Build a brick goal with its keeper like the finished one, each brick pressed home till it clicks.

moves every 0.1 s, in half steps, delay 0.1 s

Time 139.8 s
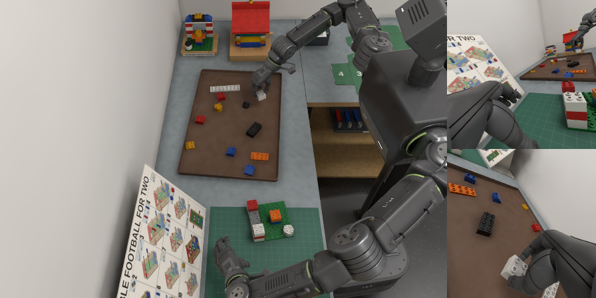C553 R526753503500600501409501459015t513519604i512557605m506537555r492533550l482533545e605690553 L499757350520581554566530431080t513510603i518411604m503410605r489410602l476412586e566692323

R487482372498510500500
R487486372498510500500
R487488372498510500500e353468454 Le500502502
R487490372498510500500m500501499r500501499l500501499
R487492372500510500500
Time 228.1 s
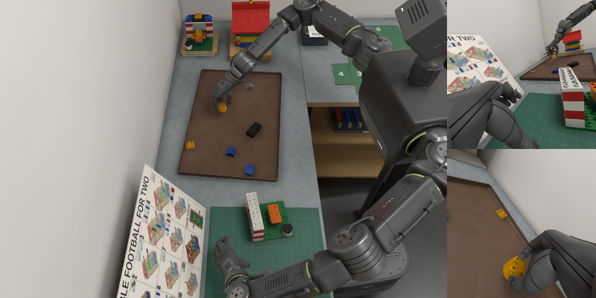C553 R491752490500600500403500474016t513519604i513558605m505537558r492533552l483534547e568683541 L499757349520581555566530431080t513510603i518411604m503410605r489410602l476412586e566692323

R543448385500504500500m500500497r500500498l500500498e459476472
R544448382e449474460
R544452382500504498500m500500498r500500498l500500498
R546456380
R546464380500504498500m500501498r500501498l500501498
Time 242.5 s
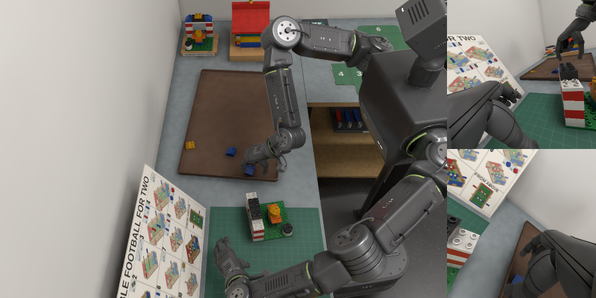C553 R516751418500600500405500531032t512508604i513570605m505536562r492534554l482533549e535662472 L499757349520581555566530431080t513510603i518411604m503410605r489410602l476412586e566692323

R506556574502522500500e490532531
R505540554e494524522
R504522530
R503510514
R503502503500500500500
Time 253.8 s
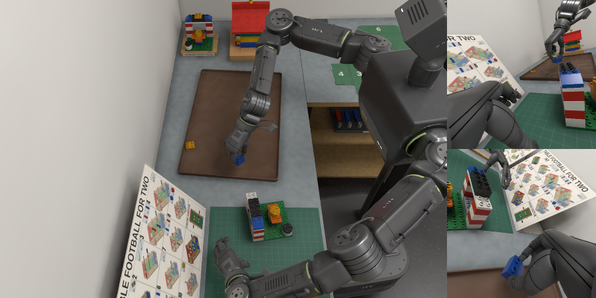C553 R504747424500600501423500436015t513520604i512557605m506537555r492534550l482533545e540682510 L499757349520581555566530431080t513510603i518411604m503410605r489410602l476412586e566692322

R524476419498546500500e465498411
R524480419500546500500e467498403
R526484419500546500500m500501499r500501499l500501499e472488389
R526488419500546500500e479476382
R526492419500544500500e488462376
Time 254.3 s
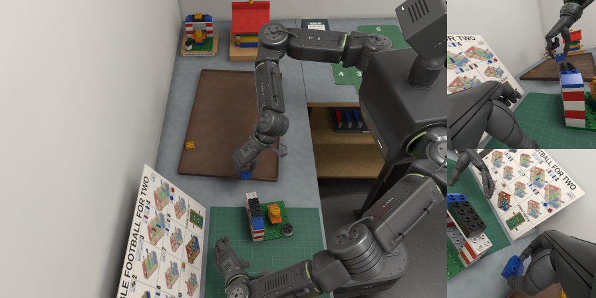C553 R509743406501600500406501467015t513520604i512557605m506538553r492534548l482534544e533680487 L499757349520581555566530431080t513510603i518411604m503410605r489410602l476412586e566692322

R522492422500540502500e498454376
R519504437500528502500r500501499l500501499e505462397
R513512456e506482431
R508512478498504500500
R505506493
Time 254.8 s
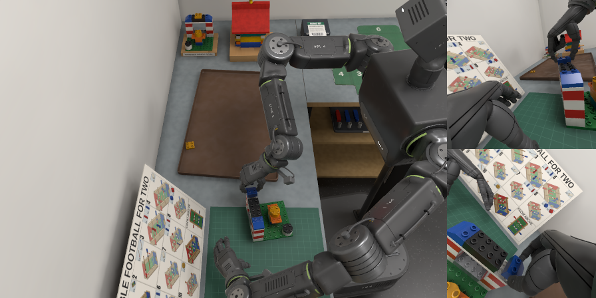C553 R512744392500600501401500485015t513520604i512557605m506538553r492535548l482535543e533673469 L499757349520581555566530431080t513510603i518411604m503410605r489410602l476412586e566691322

Rr499501499
hold
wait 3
R501500504
R499500506
hold
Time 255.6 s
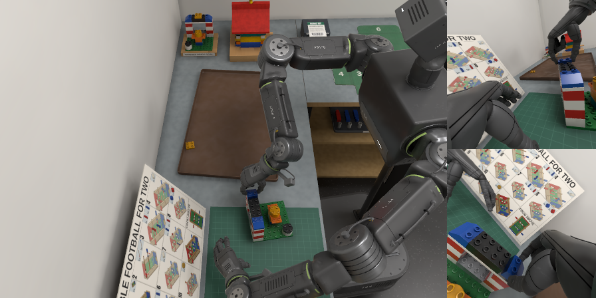C553 R513744392500600500401500485015t513520604i512557605m506538553r491536547l482535543e533674467 L499757349520581555566530431080t513510603i518411604m503410605r489410602l476412586e566692323

R501498504
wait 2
R504500499
R503502495498498500500
R503504495496498501500
R502506498
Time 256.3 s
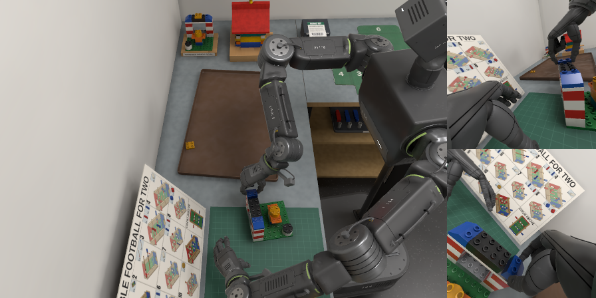C553 R513745392500600499401500485015t513520604i512557605m506538553r491536547l482535543e533674467 L499757349520581555566530431080t513510603i518411604m503410605r489410602l476412586e566692323

hold
R502504502
hold
hold
hold
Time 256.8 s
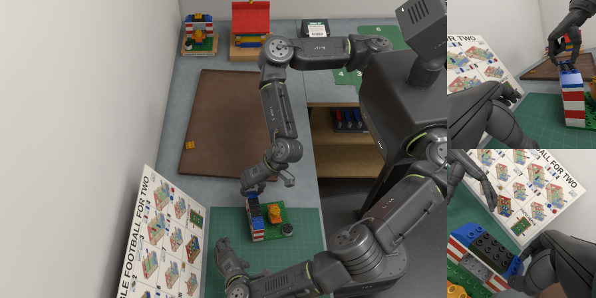C553 R513745391500600498401499485015t513520604i512557605m506538553r491536547l482535543e533675467 L499757349520581555566530431080t513510603i518411604m503410605r489410602l476412586e566692323

R500508502
R500516502
R501520504
R501522504
hold
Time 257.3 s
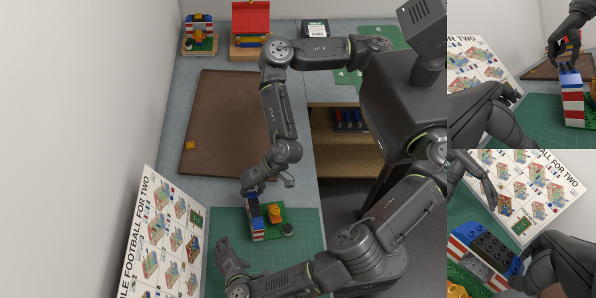C553 R513747391499600498401499485015t513520604i512557605m506538553r491536547l482535543e533676467 L500757349520581555566530431080t513510603i518411604m503410605r489410602l476412586e566692323

hold
hold
R500508502t501516496i502484496
R502498502t500501500i500500501
R502496502t500499500i500501500
R500496502t500499500i500501500
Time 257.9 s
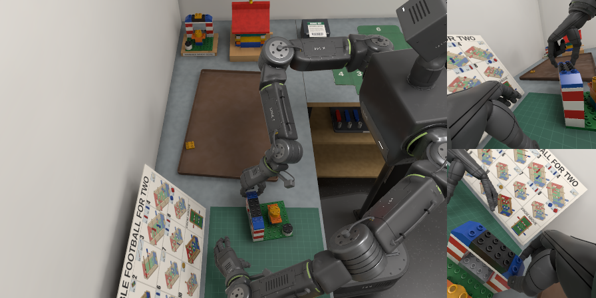C553 R513746391500600498401500485017t512518604i512559606m506538553r491536547l482535543e533676467 L499757349520581555566530431080t513510603i518411604m503410605r489410602l476412586e566692323

R501490504t500498499i500501499
R503482503t500498500i500502500
R503470503t500492500i500508500m500499503r500499503l500499503e503476497
R502462502t500491500i500511500m500500505e507458494
R502458502i500508500m500500505r500499506l501499505e509450496
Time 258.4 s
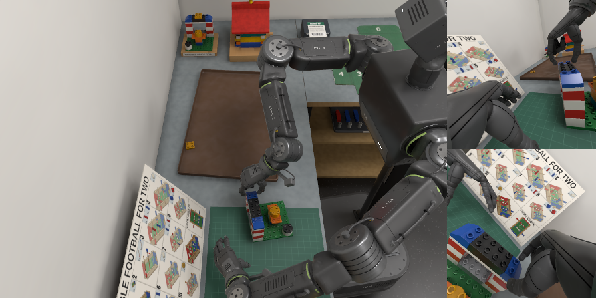C553 R512743391500600498401499485025t512513604i512564605m506537554r491535548l481534544e534672468 L499757349520581555566530431080t513510603i518411604m503410605r489410602l476412586e566692322

R502460502t500497500m500500505e508462498
R503474503i501501500m500499504l500500502e505478497
R500486502m500499504r500500502l500500501
Rl500500501
hold
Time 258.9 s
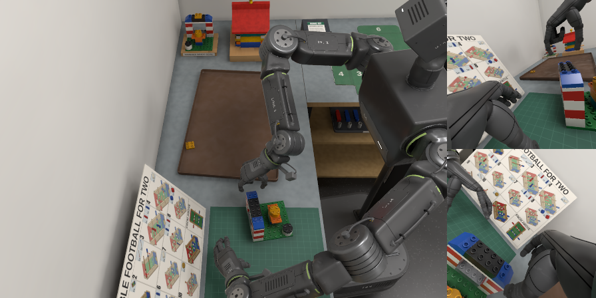C553 R513737391500600498401499485033t512508604i513570605m506536562r491535554l482534548e535666467 L499757349520581555566530431080t513510603i518411604m503410605r489410602l476412586e566692322

Rr500500501
Rl500500501
Rt501498501i500503501
Rt500493501i499509501
Rt500487500i500515499r500499501
Rt500485499i500514498l501499500
Rt500488498i500510498
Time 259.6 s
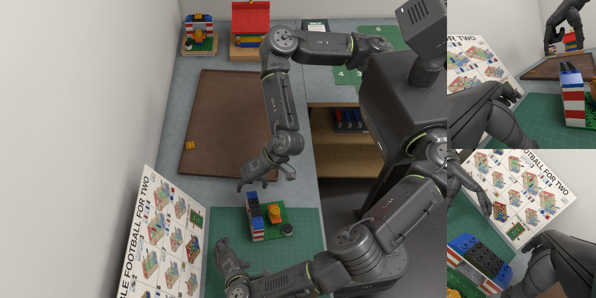C553 R512737391500600498401500485052t512496605i513585605m506536562r491534556l482533550e535666467 L499757349520581555566530431080t513510603i518411604m503410605r489410602l476412586e566692322

hold
Ri500501500
hold
R499500506500502500500t500503501i500497501
R485500524500510500500t500508501i500492501
R469502545498520500500t500511498i500489497
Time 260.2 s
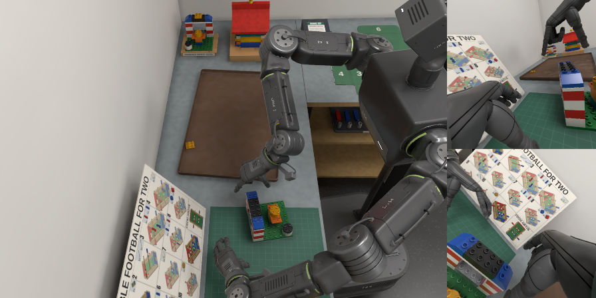C553 R512737392500600498401500486056t512492604i512585605m506536562r491534556l482533550e535666468 L499757349520581555566530431080t513510603i518411604m503410605r489410602l476412586e566692322

R458504560496530501500t500511493i500487489
R453506565494538499500t500511488i500489487e497504533
R451506566494542499500t501510488i501490490e501492522
R451504566496542501500t501510494i501496497e503484516
R453504565496544501500t500505499i500496499m500500499r500500499e502488512
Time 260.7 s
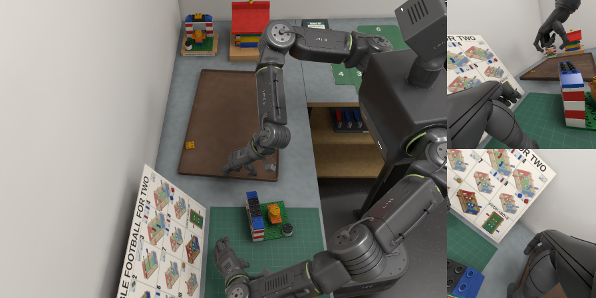C553 R501739406499600495401500514029t513510592i513567592m506536562r491534556l482533550e534666475 L499757349520581555566530431080t513510603i518411604m503410605r489410602l476412586e566692322

R453506565496544501500t500500499m499500500r501500500e504486507
R453508565495544503500t500501498i500497499e502492508
R453510565495542503500t500501498e500502508
R452514563495544503500t500503499e497510507
R454518563497544503500t500506499i501494498m500500499r499500499e500504498
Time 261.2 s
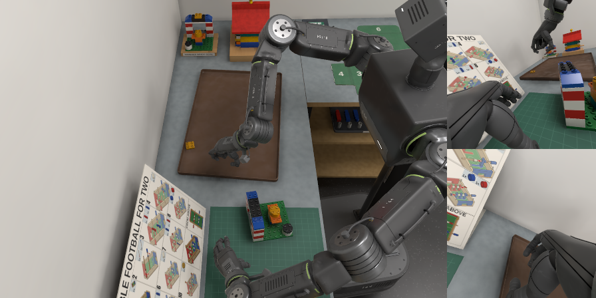C553 R491740418496600492410500543025t513513590i513564591m505536562r492534556l482533550e535664477 L499757349520581555566530431080t513510603i518411604m503410605r489410602l476412586e566692322

R454520563497544503500t500501500i500499500m501500500r499500500e499504494
R454522563497542505500t500504499i500496499m500500499r500500499
R456526561497544505500t500499500i499503501m500500501r500500501
R456530561497544505500
R458532560497544505500
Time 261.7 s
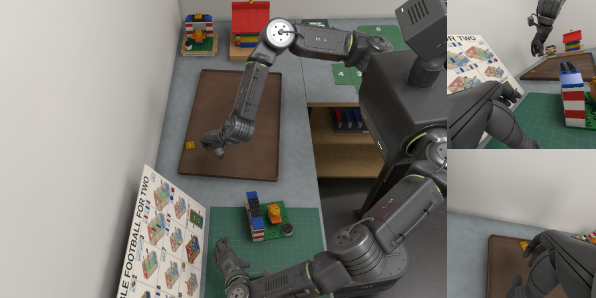C553 R480746431491599491429500571020t513517590i514562591m505536562r492533555l482533550e534666478 L499757349520581555566530431080t513510603i518411604m503410605r489410602l476412586e566692322

R457534558497542505500
R459536558497542505500
R459536556497544507500
R459536556497544507500
R459536556499544506500
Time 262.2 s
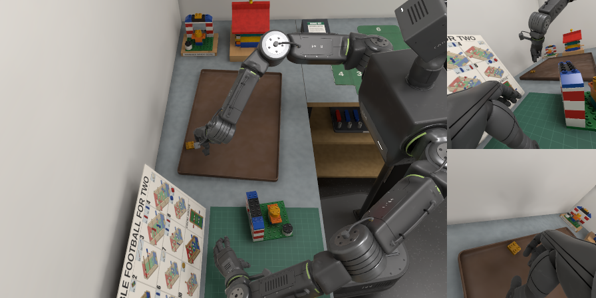C553 R468755445484598493460500592022t513515590i513564591m505536563r492533556l482533550e532678477 L499757349520581555566530431080t513510603i518411604m503410605r489410602l476412586e566691322

R459536556499540506500
R461534555499536506500
R465530548499524504500
R473524538
R485514524500504502500
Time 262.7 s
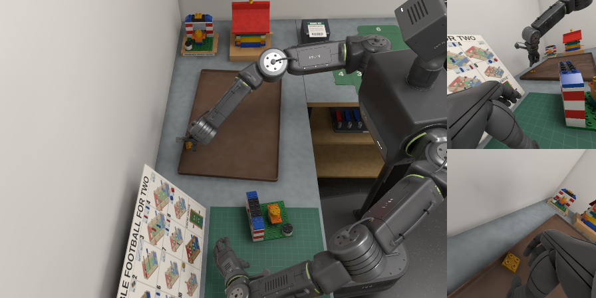C553 R459762456480598496482500598022t513515590i513564591m505536563r492533556l482533550e532690472 L499757349520581555566530431080t513510603i518411604m503410605r489410602l476412586e566691322

hold
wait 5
R504498501
hold
hold
hold
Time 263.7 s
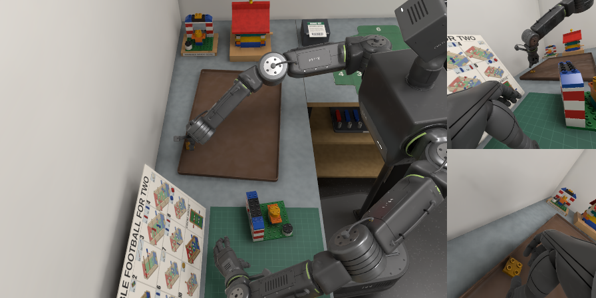C553 R459763457480598497483500599022t513515590i513564591m505536563r492533556l482533550e532691471 L499757349520581555566530431080t513510603i518411604m503410605r489410602l476412586e566691322

R500512510t501505500i501495500
R500526518t501510500i501489500
R499532523t500504500i500498499m500500499r500500499
R500528520t500506499i501494498m500500498r500500498l500501499
R502522512t500499500i500497500m501500500r500500499l500500501
R503518505t501500500m500500501l500500501
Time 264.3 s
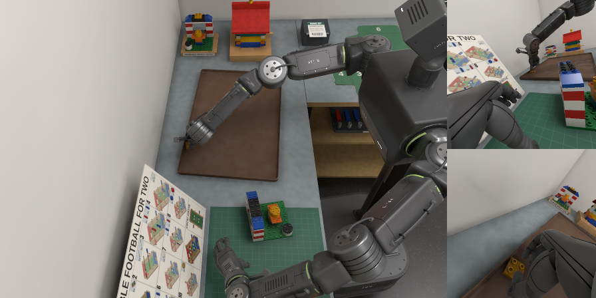C553 R458769461480598497483500599010t514523590i515556590m505536561r492533555l482533549e533696471 L499757349520581555566530431080t513510603i518411604m503410605r489410602l476412586e566691322

R502516502t501501501i500497501m500500501r500500501
R502512502t500503501
Rt500503500i500499500
R505502503t500506497i501493497m500500499r500501499l500500499
Rt501512494i502487494m500500497r500500497l501500498
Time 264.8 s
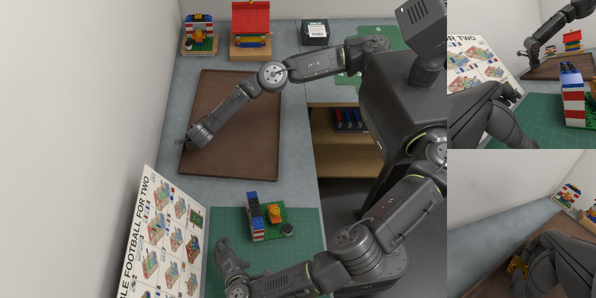C553 R458771461480598497483500599006t514525590i515552591m505536562r492533556l482533550e533698470 L499757349520581555566530431080t513510603i518411604m503410605r489410602l476412586e566691322

Rt502516492i503485491
Rt500497503i499506503m500500501r500500501l500500501
Rm500500502r500500502
hold
R505500503t500496501
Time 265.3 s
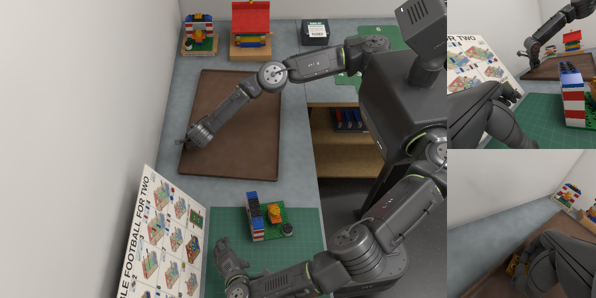C553 R458772461479598497483500599001t515529590i515550591m505536562r492534555l482533550e533698470 L499757349520581555566530431080t513510603i518411604m503410605r489410602l476412586e566691322

R513502503m500500501
R526502505t500498500
R539500508i499502501
R549500510e495464542
R555500511
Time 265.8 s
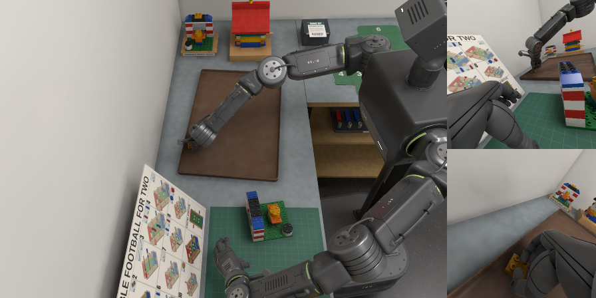C553 R461772461479598497483499599005t515526590i515552591m505536563r492534555l482533550e533695475 L499757349520581555566530431080t513510603i518411604m503410605r489410602l476412586e566692322

R557500510t500501500
R551500510i499502502
R543500509
R526496507
R513492503
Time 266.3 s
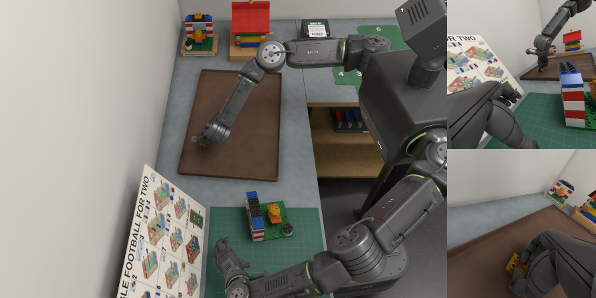C553 R472772463479598497483499598005t515527591i515552591m505536563r492534555l482533550e532688484 L499757349520581555566530431080t513510603i518411604m503410605r489410602l476412586e566692322

R504482501
R502474502
R502478502i500499499
hold
hold
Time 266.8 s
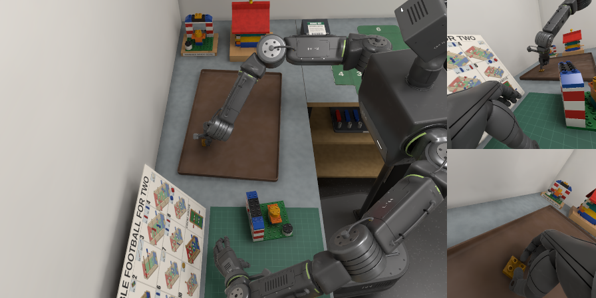C553 R473768464479598497483500599005t515527590i514554593m505536563r492534555l482533550e533685486 L499757349520581555566530431080t513510603i518411604m503410605r489410602l476412586e566692322

hold
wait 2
R501492496500500492500t499493500i499505499
R500488492502500481500t499488500i499511499
R498488492504500472500t498486501i499513500e495508458
R498490492506500470500e497504446
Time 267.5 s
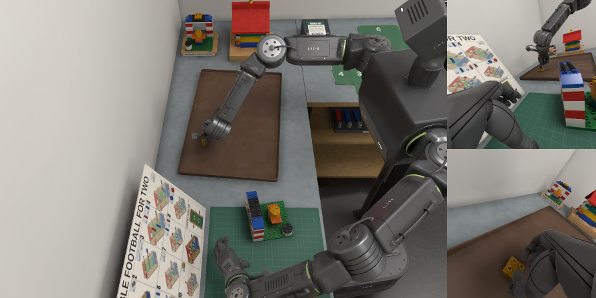C553 R473767463486599498483500599017t514519591i514560591m505536563r492534555l482533550e532685483 L499757349520581555566530431080t513510603i518411604m503410605r489410602l476412586e566691322

R499486488505500476500t499495500i499505500e499496445
R501482484503500485500e499492455
R501484487
hold
hold
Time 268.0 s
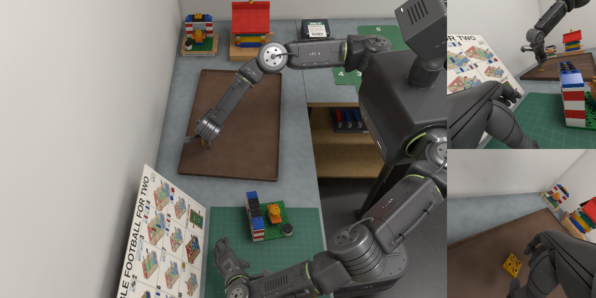C553 R473764460500600500483500599027t513512591i513567591m505536563r492534555l482533550e532684475 L499757349520581555566530431080t513510603i518411604m503410605r489410602l476412586e566691322

hold
hold
hold
R501522516500508500500
R500542529500514500500
R500550529500514500500
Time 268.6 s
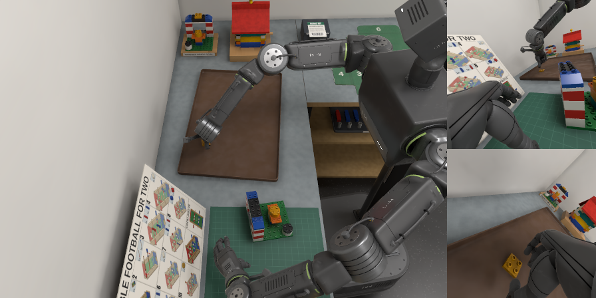C553 R473767462500600500487500599027t513512591i513567591m505536563r492534555l482533550e532687475 L499757349520581555566530431080t513510603i518411604m503410605r489410602l476412586e566692322

R500542518
R502528508
R503516503
R504508501
hold
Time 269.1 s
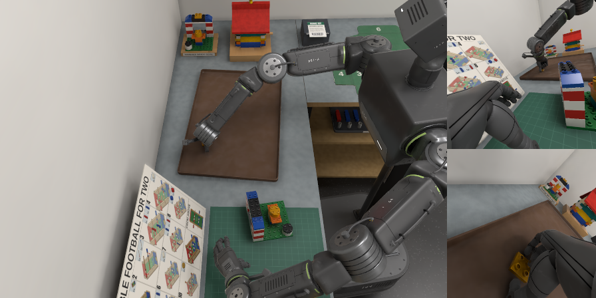C553 R473774464500600500490500600027t513512591i513567591m505536563r492534555l482533550e532692474 L499757349520581555566530431080t513510603i518411604m503410605r489410602l476412586e566691322

hold
Rt500503500i500497500
Rt501505500i501495500
hold
Ri501495500
Ri500495501
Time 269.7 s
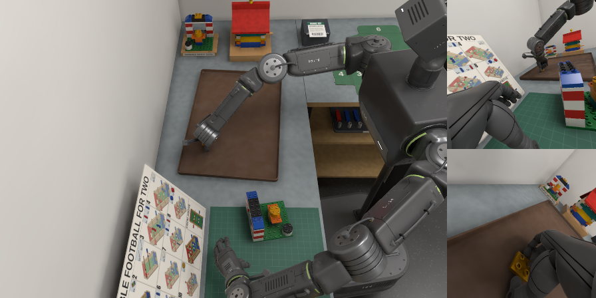C553 R473774464500600500490500600022t513515591i514563591m505536563r492534555l482533550e532693474 L499757349520581555566530431080t513510603i518411604m503410605r489410602l476412586e566692322

Rt500502500
Rt499497500i500495500
Ri500495500
Ri501495500
Rt500498500i500496500
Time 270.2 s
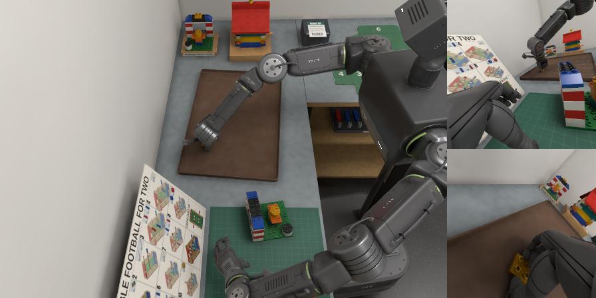C553 R473774464500600501490499600020t513514590i514557591m505536563r492534555l482533550e532693474 L499757349520581555566530431080t513510603i518411604m503410605r489410602l476412586e566692322

Rt500504500i500498500m500500499l500500499
Rt501511498i501493497m500500498r500500498l501500498
Rt502516496i502488494m500500497
R502500502t502515496i503486493m500500497r500500497l501500498
Rt502516495i503483492m500500497l501500498
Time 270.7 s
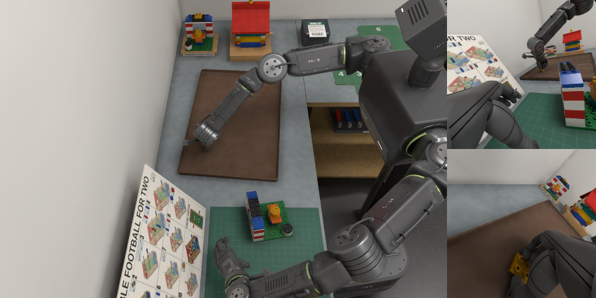C553 R473774464500600501490499600017t513517591i514557591m505536560r492534554l482533549e532693474 L499757349520581555566530431080t513510603i518411604m503410605r489410602l476412586e566692322

Rm500500497r500500498
Rr500500498l500500498
R503494503m500500497r500500498l500500498
R503484503
R503462503m500500497r500500498l500500498
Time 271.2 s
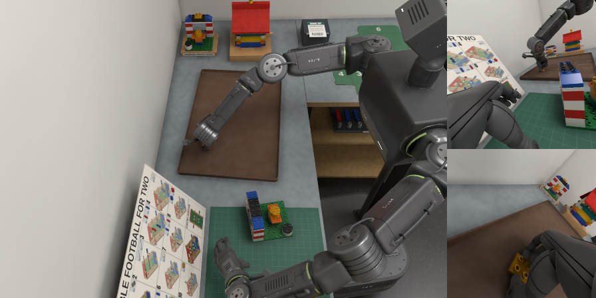C553 R473773464500600500490500600016t514518592i514557592m505536556r492533551l482533546e532692474 L499757349520581555566530431080t513510603i518411604m503410605r489410602l476412586e566692322

R502444502e499454506
R502452502
Rt500516493m500501499r500501499l500501499
R502492502
hold
